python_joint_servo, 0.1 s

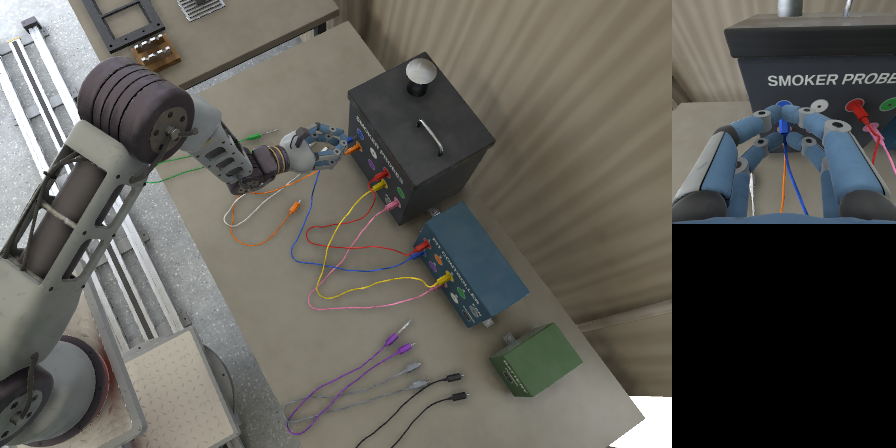R joints -29 65 105 29 -61 85, 801 249 185, 93 3 -35, 3 -100 1, 0, tips 19 -7 145, 18 4 144, -18 10 146, -18 -9 146. Torso joints 615. Base. Camera 538 -224 1175, 16 29 -95, 88 -47 0
arm.servo_j([-0.499, 1.135, 1.836, 0.505, -1.058, 1.476])
arm.gripper.move(0.000)
arm.move_thumb(0.019, -0.007, 0.145)
arm.move_index(0.018, 0.004, 0.144)
arm.move_middle(-0.018, 0.010, 0.146)
arm.move_ring(-0.018, -0.009, 0.146)
torso.move(0.615)
base.move(0.000, 0.000, 0.000)

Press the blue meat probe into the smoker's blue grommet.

arm.servo_j([-0.486, 1.145, 1.791, 0.499, -1.030, 1.460])
arm.move_thumb(0.019, -0.002, 0.143)
arm.move_index(0.018, -0.002, 0.141)
arm.move_middle(-0.018, -0.002, 0.141)
arm.move_ring(-0.018, 0.003, 0.141)
